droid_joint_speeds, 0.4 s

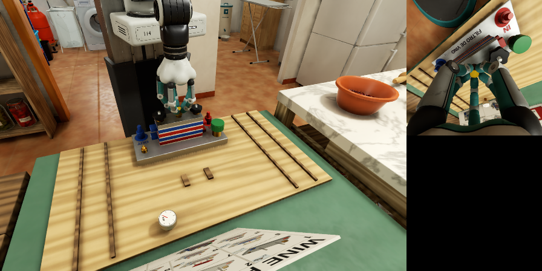R joints 15 24 130 0 26 -1, 442 -100 153, 0 0 -100, 97 -24 0, 18, tips 0 -16 146, 16 -5 147, 10 14 147, -10 14 148, -16 -5 147. Torso joints 754. Base. Camera 914 -370 481, -61 48 -63, 60 80 3

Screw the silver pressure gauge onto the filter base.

[0.00, -0.08, -0.01, 0.00, 0.09, 0.00, 0.80, 0.000, -0.018, -0.001, 0.018, -0.005, 0.000, 0.011, 0.013, -0.003, -0.013, 0.016, -0.001, -0.018, -0.006, 0.000, 0.000, 0.000, 0.000, 0.000]
